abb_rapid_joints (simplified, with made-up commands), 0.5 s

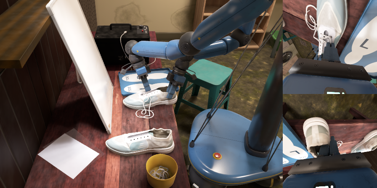R joints -39 -5 95 10 -64 2, 383 72 57, 24 39 -89, -58 79 19, 9. L joints -20 35 42 -1 -103 -135, 497 71 77, -41 17 -90, 35 -88 -32, 3. Torso joints 497. Base. Camera 239 1090 825, 22 -77 -60, -96 -28 1
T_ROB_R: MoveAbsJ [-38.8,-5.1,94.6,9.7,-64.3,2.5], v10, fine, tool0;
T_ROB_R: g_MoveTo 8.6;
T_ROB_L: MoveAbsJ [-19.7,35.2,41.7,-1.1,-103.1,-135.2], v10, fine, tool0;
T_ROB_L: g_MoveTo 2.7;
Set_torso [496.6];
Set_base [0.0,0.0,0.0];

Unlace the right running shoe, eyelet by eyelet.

T_ROB_R: MoveAbsJ [-39.0,-5.1,94.1,9.4,-63.9,2.6], v10, fine, tool0;
T_ROB_R: g_MoveTo 0.0;
T_ROB_L: MoveAbsJ [-18.9,33.6,45.9,-1.4,-105.8,-136.1], v40, fine, tool0;
T_ROB_L: g_MoveTo 0.0;
Set_base [0.0,-0.1,0.0];
